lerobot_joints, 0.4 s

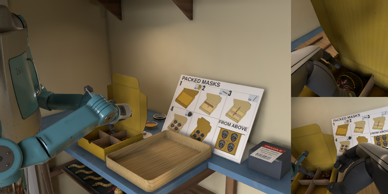R joints 19 25 -32 106 67 -53 26, 403 -6 212, -31 75 -58, 92 38 0, 34, tips 15 22 124, 24 71 125, 6 71 125. L joints 3 14 -28 100 -31 -97 130, 397 286 50, 42 5 -91, 12 -99 0, 43, tips 16 -8 125, 16 -88 126, 6 -45 63. Torso joints 407. Base. Camera 396 -957 571, 13 95 -29, 99 -14 -3
{"right_j1.pos": 19.3, "right_j2.pos": 25.1, "right_j3.pos": -32.1, "right_j4.pos": 106.2, "right_j5.pos": 67.4, "right_j6.pos": -53.0, "right_j7.pos": 26.1, "right_grip.pos": 35, "right_thumb_x.pos": 14.9, "right_thumb_y.pos": 22.2, "right_thumb_z.pos": 124.2, "right_index_x.pos": 24.3, "right_index_y.pos": 71.0, "right_index_z.pos": 124.9, "right_middle_x.pos": 6.2, "right_middle_y.pos": 71.2, "right_middle_z.pos": 125.0, "left_j1.pos": 3.5, "left_j2.pos": 14.1, "left_j3.pos": -27.6, "left_j4.pos": 100.2, "left_j5.pos": -31.2, "left_j6.pos": -97.2, "left_j7.pos": 130.5, "left_grip.pos": 45, "left_thumb_x.pos": 16.5, "left_thumb_y.pos": -8.4, "left_thumb_z.pos": 124.7, "left_index_x.pos": 15.6, "left_index_y.pos": -88.5, "left_index_z.pos": 125.7, "left_middle_x.pos": 6.3, "left_middle_y.pos": -44.7, "left_middle_z.pos": 63.1, "t1.pos": 407.4, "forward.pos": 0.0, "left.pos": 0.0, "turn_left.pos": 0.0}

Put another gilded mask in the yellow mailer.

{"right_j1.pos": 19.3, "right_j2.pos": 25.1, "right_j3.pos": -32.1, "right_j4.pos": 106.1, "right_j5.pos": 67.5, "right_j6.pos": -53.0, "right_j7.pos": 26.0, "right_grip.pos": 35, "right_thumb_x.pos": 15.1, "right_thumb_y.pos": 22.7, "right_thumb_z.pos": 124.2, "right_index_x.pos": 24.2, "right_index_y.pos": 71.0, "right_index_z.pos": 124.9, "right_middle_x.pos": 6.2, "right_middle_y.pos": 71.2, "right_middle_z.pos": 125.0, "left_j1.pos": -9.8, "left_j2.pos": 24.8, "left_j3.pos": -27.4, "left_j4.pos": 121.1, "left_j5.pos": -32.7, "left_j6.pos": -94.8, "left_j7.pos": 132.3, "left_grip.pos": 47, "left_thumb_x.pos": 16.4, "left_thumb_y.pos": -6.1, "left_thumb_z.pos": 124.6, "left_index_x.pos": 15.6, "left_index_y.pos": -87.5, "left_index_z.pos": 125.7, "left_middle_x.pos": 6.3, "left_middle_y.pos": -43.7, "left_middle_z.pos": 73.6, "t1.pos": 407.7, "forward.pos": 0.0, "left.pos": 0.0, "turn_left.pos": 0.0}
